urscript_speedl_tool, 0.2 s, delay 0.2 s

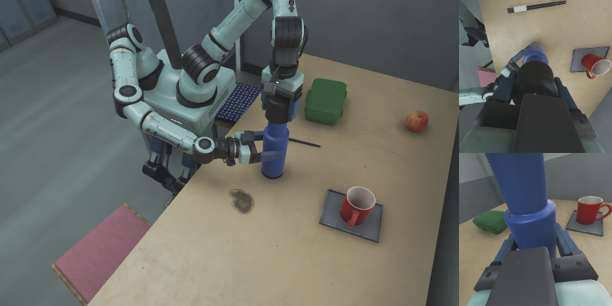R 112 710 639, 97 14 18, 18 1 -98, 73. L 112 564 638, 0 100 0, 79 0 -62, 74. Camera 845, -3 76 65, 100 4 0

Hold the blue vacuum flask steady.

speedl(in_tool([0.000, 0.000, 0.000, 0.00, 0.00, 0.00]), a=5) # right
rq_move(85) # right
speedl(in_tool([0.000, -0.001, 0.080, 0.00, 0.00, 0.00]), a=5) # left
rq_move(81) # left
